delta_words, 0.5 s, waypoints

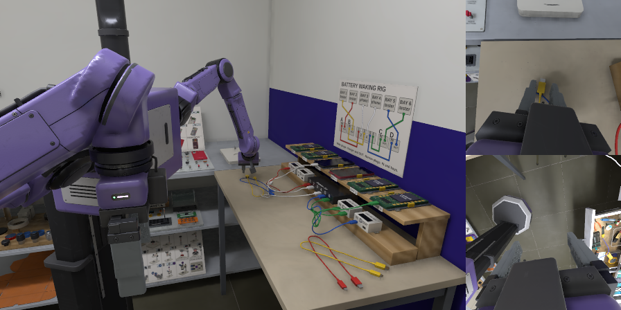R -128 241 333, 0 100 0, 21 0 -98, 94. L 67 512 1389, 0 79 61, 100 0 0, 29. Base. Camera 556, 0 30 95, 100 1 0

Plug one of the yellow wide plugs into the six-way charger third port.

R left 1 L left 1 down 22 tipaway 0 B500500500
